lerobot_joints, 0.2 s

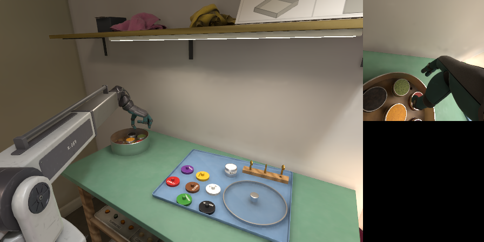R joints -16 90 259 -36 -81 78, 829 118 117, 0 0 -100, 51 -86 0, 64, tips 15 8 122, 24 87 123, 6 87 123, -9 31 77, -18 32 68. Torso joints 654. Base. Camera -137 -440 586, 88 29 -38, 31 -95 -3
{"j1.pos": -16.0, "j2.pos": 90.3, "j3.pos": 258.9, "j4.pos": -35.8, "j5.pos": -81.5, "j6.pos": 78.3, "grip.pos": 69, "thumb_x.pos": 15.3, "thumb_y.pos": 7.9, "thumb_z.pos": 121.8, "index_x.pos": 23.7, "index_y.pos": 87.4, "index_z.pos": 123.1, "middle_x.pos": 6.5, "middle_y.pos": 86.8, "middle_z.pos": 123.0, "ring_x.pos": -8.6, "ring_y.pos": 31.0, "ring_z.pos": 76.8, "little_x.pos": -18.2, "little_y.pos": 31.5, "little_z.pos": 68.5, "t1.pos": 653.8, "forward.pos": 0.0, "left.pos": 0.0, "turn_left.pos": 0.0}

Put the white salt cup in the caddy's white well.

{"j1.pos": -11.3, "j2.pos": 90.1, "j3.pos": 224.6, "j4.pos": -35.4, "j5.pos": -78.7, "j6.pos": 74.6, "grip.pos": 69, "thumb_x.pos": 15.4, "thumb_y.pos": 7.3, "thumb_z.pos": 121.8, "index_x.pos": 23.5, "index_y.pos": 87.3, "index_z.pos": 123.1, "middle_x.pos": 6.4, "middle_y.pos": 87.0, "middle_z.pos": 123.0, "ring_x.pos": -8.7, "ring_y.pos": 31.6, "ring_z.pos": 77.8, "little_x.pos": -18.0, "little_y.pos": 32.0, "little_z.pos": 69.8, "t1.pos": 653.8, "forward.pos": 0.0, "left.pos": 0.1, "turn_left.pos": 0.0}
